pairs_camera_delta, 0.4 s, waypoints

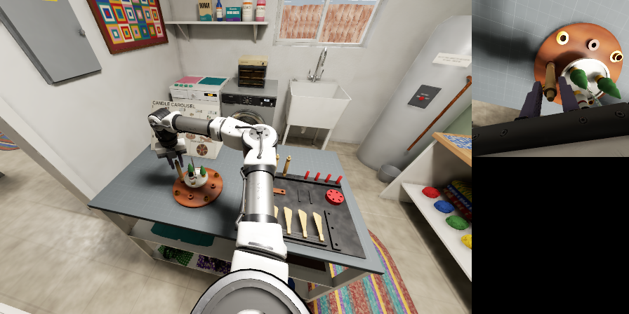R -260 36 698, 0 75 67, 95 -21 23, 28. Base. Camera 1441, 0 -75 -66

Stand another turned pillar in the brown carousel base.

position x=+6 y=-43 z=-35 rotation rx=+0.1 ry=+0.0 rz=+0.0
